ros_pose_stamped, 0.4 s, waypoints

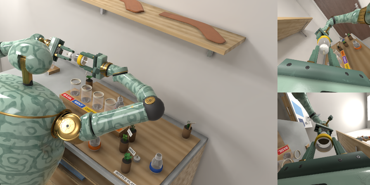R 430 -38 335, 0 100 0, 4 0 100, 54. L 431 41 334, 0 -100 0, -58 0 -82, 30. Base. Camera -547 -743 929, 79 32 -52, 45 -88 15
right_pose: {position: {x: 0.4298, y: -0.0383, z: 0.3352}, orientation: {x: -0.014, y: -0.709, z: -0.705, w: 0.012}}
right_gripper: {position: 0.0542}
left_pose: {position: {x: 0.4312, y: 0.0406, z: 0.3338}, orientation: {x: 0.214, y: -0.673, z: 0.675, w: 0.213}}
left_gripper: {position: 0.0304}
base: {forward: 0.0000, left: 0.0000, turn_left: 0.000}

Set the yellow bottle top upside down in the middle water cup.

right_pose: {position: {x: 0.4299, y: -0.0395, z: 0.3348}, orientation: {x: -0.017, y: -0.708, z: -0.706, w: 0.015}}
right_gripper: {position: 0.0514}
left_pose: {position: {x: 0.4312, y: 0.0393, z: 0.3338}, orientation: {x: 0.211, y: -0.674, z: 0.676, w: 0.210}}
left_gripper: {position: 0.0247}
base: {forward: -0.0106, left: 0.0094, turn_left: 0.076}
